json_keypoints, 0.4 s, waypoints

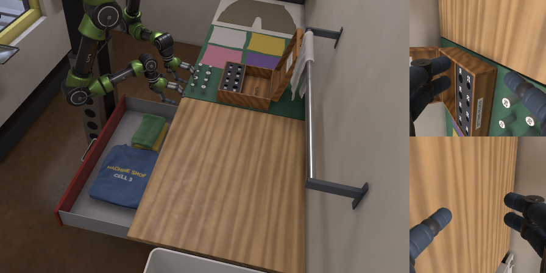R 353 -86 1008, 82 8 -57, 56 6 82, 55, tips 0 -36 145, 12 35 147, -12 35 147. L 370 93 1007, 82 -4 -57, -57 3 -82, 55, tips 0 37 146, 12 -36 147, -12 -36 147. Base. Camera 676 -1403 2128, -9 70 -71, 97 21 9
{"right": {"points": [255.0, -95.6, 1075.6, 332.5, -88.4, 977.0, 374.4, -84.1, 1038.4], "thumb": [0.0, -36.4, 145.5], "index": [11.5, 35.3, 146.6], "middle": [-11.5, 35.2, 146.7]}, "left": {"points": [271.2, 97.5, 1075.3, 348.4, 93.6, 976.1, 391.2, 91.6, 1038.1], "thumb": [0.0, 36.7, 145.6], "index": [11.5, -35.6, 146.7], "middle": [-11.5, -35.8, 146.9]}, "base": [0.0, 0.0, 0.000]}

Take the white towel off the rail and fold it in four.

{"right": {"points": [382.1, -97.7, 1168.0, 472.0, -91.4, 1080.3, 505.8, -88.7, 1147.3], "thumb": [0.0, -36.7, 145.5], "index": [11.5, 36.2, 146.5], "middle": [-11.5, 34.6, 146.7]}, "left": {"points": [390.2, 93.7, 1167.9, 480.0, 89.9, 1079.9, 514.2, 89.1, 1147.4], "thumb": [0.0, 37.0, 145.6], "index": [11.5, -35.8, 146.7], "middle": [-11.5, -36.0, 146.9]}}
